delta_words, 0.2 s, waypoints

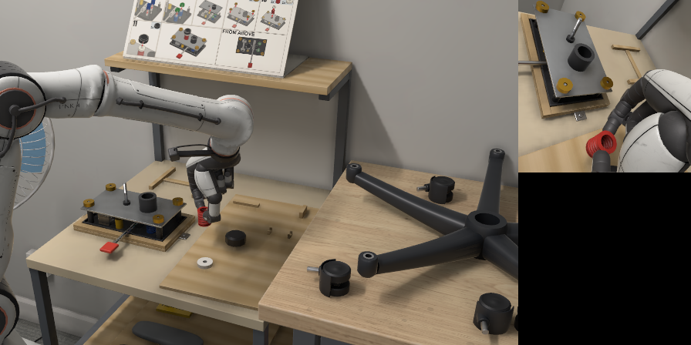R -113 701 1213, 3 100 -7, -38 8 92, 11, tips 24 43 154, 25 87 157, 9 64 89, -14 61 79, -31 59 72. Base. Camera 785, 0 44 90, 100 -1 0

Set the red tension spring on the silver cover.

R left 48 up 16 away 27 tipaway 1 tipleft 1 close 11t500506498i501494497m500500500r500500500l501500500 B500500500
